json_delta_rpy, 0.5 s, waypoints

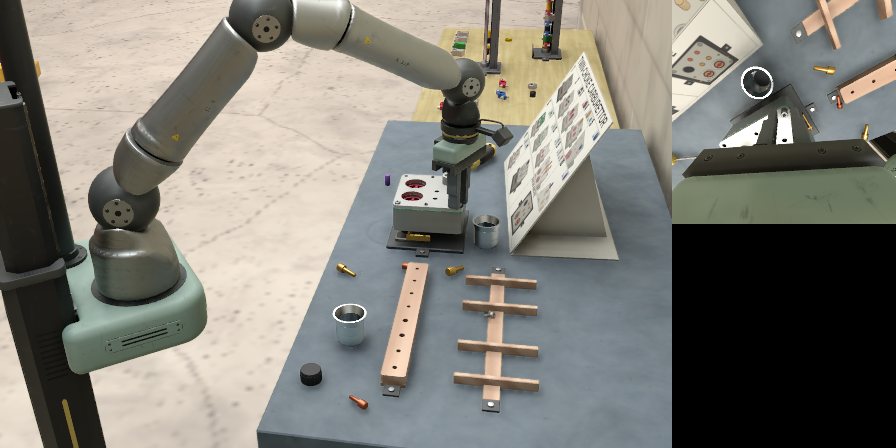R 604 -155 101, 0 0 -100, -90 -43 0, 18. Base. Camera -150 -1234 746, 37 80 -47, 90 -44 -4

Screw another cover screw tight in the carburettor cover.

{"arm": {"position": {"x": -0.1, "y": -0.6, "z": -0.5}, "rotation": {"roll": 0.0, "pitch": 0.1, "yaw": 55.8}}, "base": {"forward": -0.1, "left": -0.1, "turn_left": 0.0}}
